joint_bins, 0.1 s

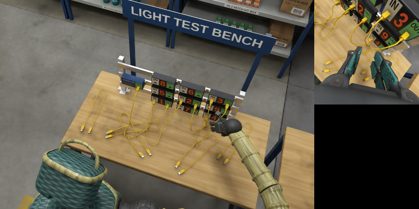R joints 69 90 104 115 82 52 7, 669 -534 1105, 50 16 -85, 34 -94 2, 36. Torso joints 822. Base. Camera -191 -264 2591, 54 4 -84, 11 -99 3

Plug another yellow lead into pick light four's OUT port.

129 125 126 127 137 143 99 82 128 128 128 128
